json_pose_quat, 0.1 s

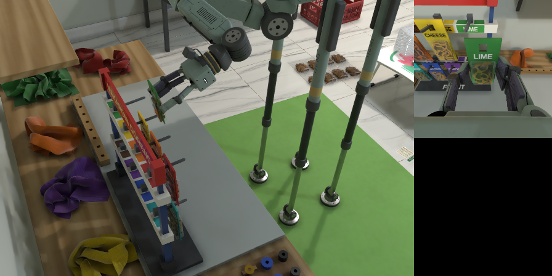R 745 280 1033, 90 3 -43, 3 -100 0, 57. Base. Camera 1017 1165 1742, -31 -67 -68, -91 41 0
{"arm": {"position": [0.745, 0.280, 1.033], "rotation": [0.007, -0.846, -0.013, -0.533], "gripper": 0.057}, "base": [0.000, 0.000, 0.000]}

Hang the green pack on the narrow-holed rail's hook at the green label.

{"arm": {"position": [0.755, 0.306, 1.044], "rotation": [0.009, -0.819, -0.014, -0.573], "gripper": 0.055}}
